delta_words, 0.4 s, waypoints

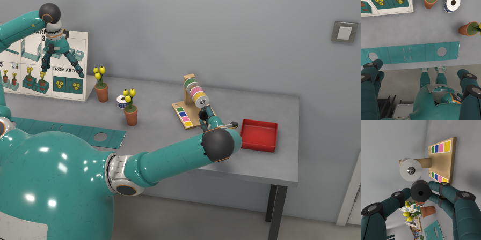R 66 1152 1319, -34 26 90, 9 97 -25, 27, tips 0 -25 145, 12 20 146, -12 20 146. L -457 983 1397, 0 100 0, 95 0 -32, 126, tips 0 75 145, 12 -74 147, -12 -74 147. Base. Camera 1272, -1 66 75, 100 2 0

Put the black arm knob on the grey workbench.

R left 42 down 9 near 22 tipnear 27 tipright 9 close 15t500525490i500480493m500480493 L right 0 B500500500
